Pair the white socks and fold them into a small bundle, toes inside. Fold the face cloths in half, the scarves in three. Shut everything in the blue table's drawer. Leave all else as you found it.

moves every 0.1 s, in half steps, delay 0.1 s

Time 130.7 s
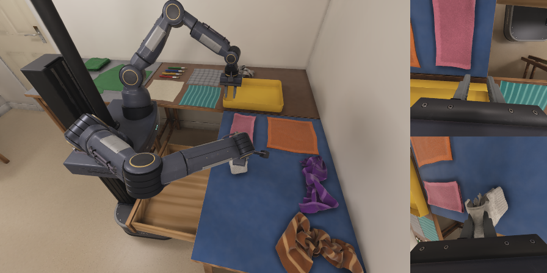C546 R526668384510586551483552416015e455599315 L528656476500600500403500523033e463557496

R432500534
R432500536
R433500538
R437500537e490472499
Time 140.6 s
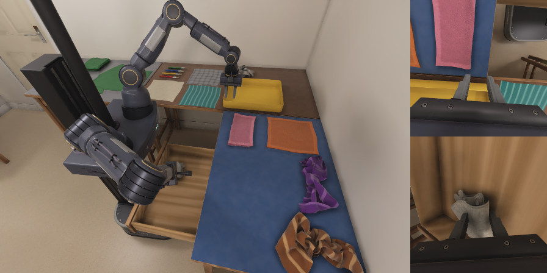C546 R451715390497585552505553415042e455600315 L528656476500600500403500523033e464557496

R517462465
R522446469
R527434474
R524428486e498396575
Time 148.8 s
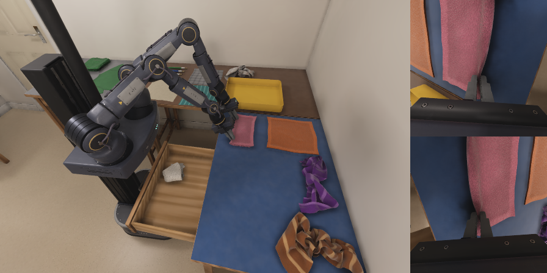C546 R529693430551585488583448480006e444588431 L539693471551585488417552519006e479571479

L498502498
R496500499 L496502499
hold
hold
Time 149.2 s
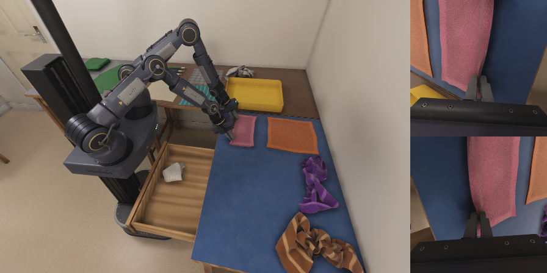C546 R529693431551585488583448480006e444588432 L539693471551585488417552519006e479571479

hold
R500494498 L498494498
R500490498 L498488498
R500482498 L500482498
R500478498 L502478498
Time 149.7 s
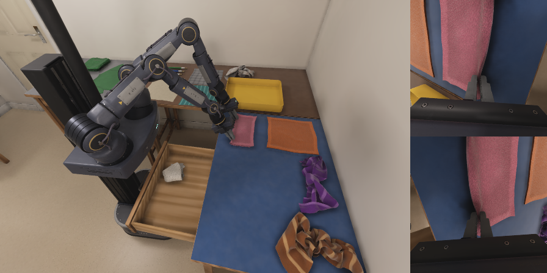C546 R529692430551585488583448480006e444587431 L539692471551585488417552519006e478570479

R502470498 L502470500
R504466497 L502466498
R504460497 L504460497
R504456497 L505456495
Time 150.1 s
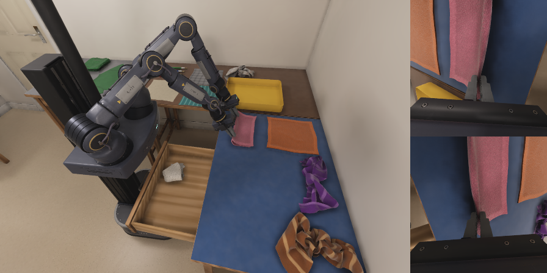C546 R530685430551585488583448481006e443582430 L540685471551585488417552519006e474565483

R504454497e493478493 L506454497
R506454497e493478493 L506454497
R506454497e495478491 L506454497
R506454497e496476488 L505454495
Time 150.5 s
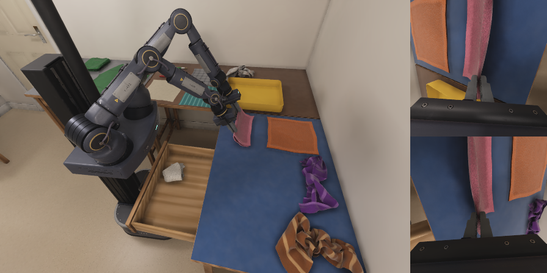C546 R532676430551585488583448480006e441577428 L542676470551585488417552519006e470561488

R506454497e496478488 L505454495
R506456497e496478488 L505454495
R506462497e497482490 L506460497
R503466495e499486490 L504466497
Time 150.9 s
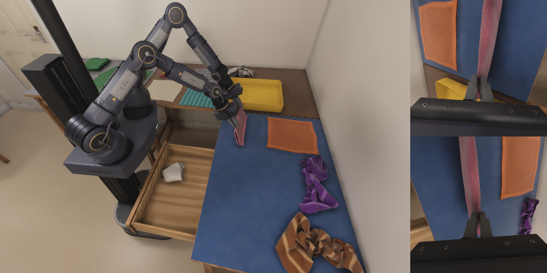C546 R533667430551585488583448480006e440572425 L543667470551585488417552519006e465557492

R501476496e499490492 L501476496
R502480498e499494494 L501482496
Re502498498 L500490498
R500496498
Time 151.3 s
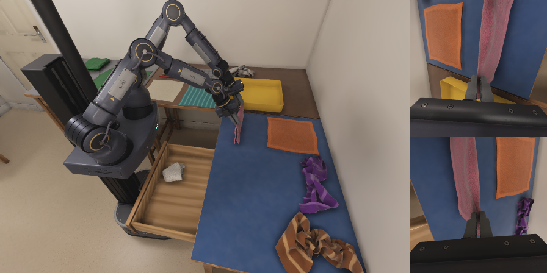C546 R534663429551585488583448480006e440570424 L544664470551585488417552519006e463556494

L498496498
hold
hold
hold
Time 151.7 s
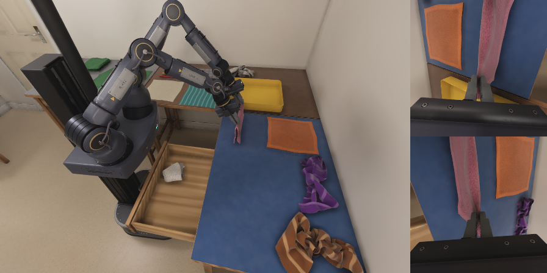C546 R534663429551585488583448480006e440570424 L544663470551585488417552519006e463556494

hold
hold
hold
hold
